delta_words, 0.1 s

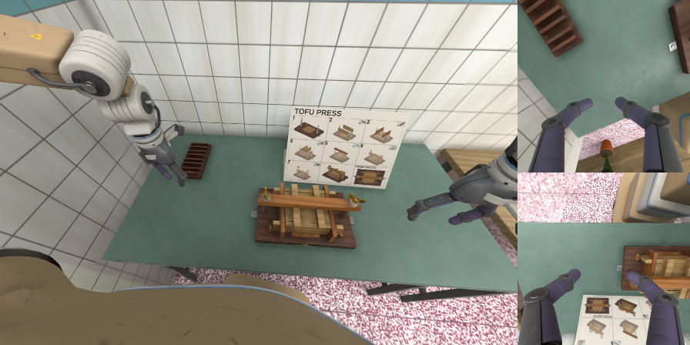R 382 368 164, 0 100 0, -99 0 10, 69, tips 0 -43 146, 0 43 146. L -243 420 307, 0 100 0, 87 0 -49, 33, tips 0 25 146, 0 -25 146. Base. Head 14 52. Camera 596, 0 79 62, 100 0 0

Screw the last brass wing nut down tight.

done
